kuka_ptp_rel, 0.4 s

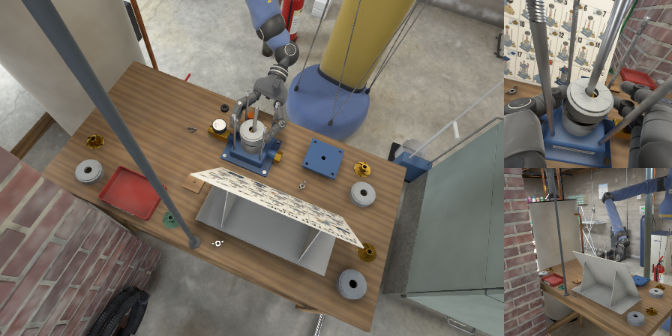R joints 82 22 -136 92 23 -57 -173, 952 -36 127, 91 17 -37, 24 -95 17, 81, tips 0 -45 176, 15 67 178, -15 49 179. Torso joints 882. Base. Camera 1378 186 900, -37 -19 -91, -55 83 6

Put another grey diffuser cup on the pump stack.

PTP_REL {A1 0.13, A2 0.19, A3 -0.33, A4 0.22, A5 0.38, A6 0.02, A7 -0.11}
GRIP(65.6)
